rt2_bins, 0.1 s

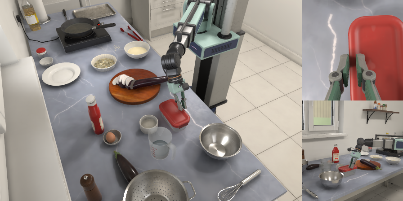R 473 512 91, -3 49 -87, 100 1 -3, 11. Camera 953 1157 922, -31 -64 -71, -89 45 -2

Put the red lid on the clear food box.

0 128 129 127 128 126 129 255
